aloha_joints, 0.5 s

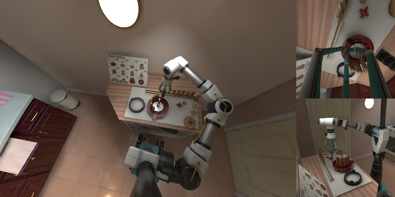R joints 111 21 -91 78 -78 97 59, 568 1 196, 3 0 -100, -100 2 -3, 6, tips 0 -13 199, 4 6 197, -4 6 197. Torso joints 302. Base. Camera 103 12 947, 43 13 -90, 28 -96 0
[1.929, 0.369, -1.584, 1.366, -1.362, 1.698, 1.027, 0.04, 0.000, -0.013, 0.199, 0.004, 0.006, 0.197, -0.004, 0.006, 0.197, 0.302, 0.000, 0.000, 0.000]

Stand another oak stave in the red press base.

[1.935, 0.357, -1.568, 1.436, -1.338, 1.697, 1.129, 0.00, 0.000, 0.003, 0.194, -0.008, -0.004, 0.191, 0.008, -0.005, 0.191, 0.302, 0.000, 0.000, 0.000]
